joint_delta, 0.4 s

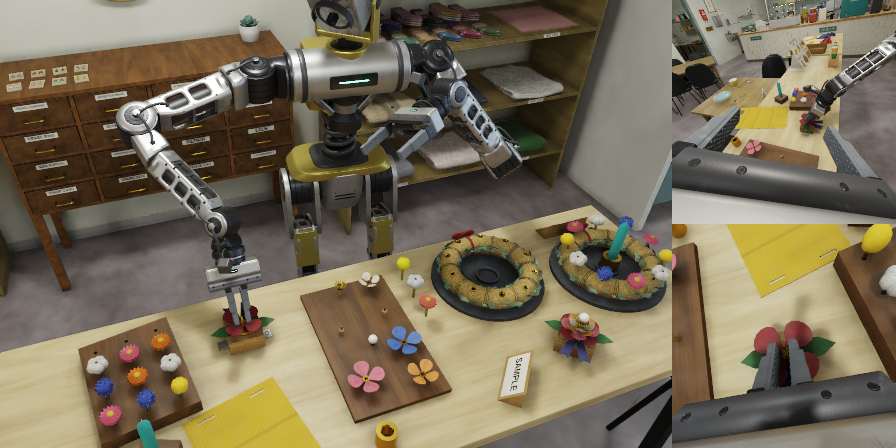R joints 78 72 -108 107 48 -39 -128, 475 -343 76, 52 4 -85, 9 -100 1, 14. L joints 44 27 -31 138 -124 69 -7, 387 -12 391, 47 -83 -29, -86 -36 -37, 110. Torso joints 466. Base. Camera 1310 -348 975, -76 19 -62, 24 97 0

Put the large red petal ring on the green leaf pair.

R486492498489485511512496 B500500500
